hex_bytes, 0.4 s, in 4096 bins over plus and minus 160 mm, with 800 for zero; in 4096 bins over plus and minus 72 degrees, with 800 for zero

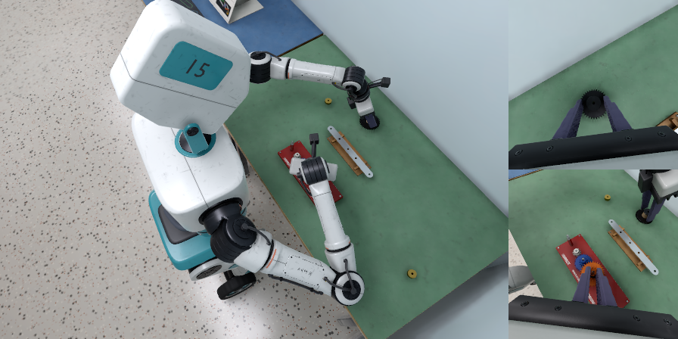R 127 975 468, 10 88 46, 98 0 -21, 14. L 364 1029 692, 43 90 5, 11 0 -99, 50. Base. Camera 1056, -6 90 43, 100 7 0

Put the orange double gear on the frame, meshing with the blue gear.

7878018E2800800800FFF8008008008008008009B4800800800
